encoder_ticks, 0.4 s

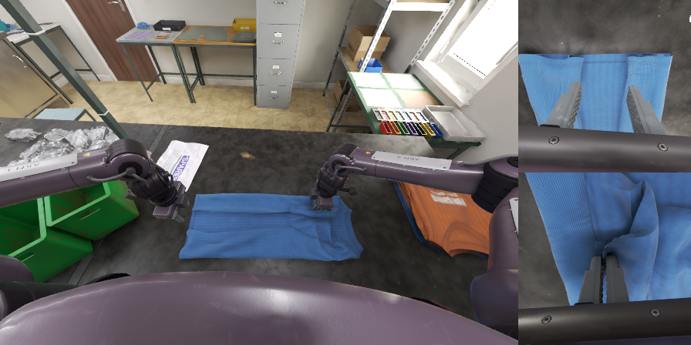R joints 82 43 -112 96 -63 -8 52, 450 -206 30, -1 0 -100, -100 0 1, 4. L joints 91 75 -109 128 -73 -14 51, 352 286 123, 7 0 -100, 100 -1 7, 49. Torso joints 825. Base. Head 4 54. Camera 129 6 686, 58 4 -81, 7 -100 0
2976,2534,779,3135,1326,1953,2642,4,3087,2902,804,3509,1222,1886,2627,49,825,0,0,2048,2094,2661

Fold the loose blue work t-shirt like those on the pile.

2994,2567,787,3193,1317,1929,2660,5,3087,2903,804,3509,1222,1885,2627,49,825,0,0,2048,2093,2661
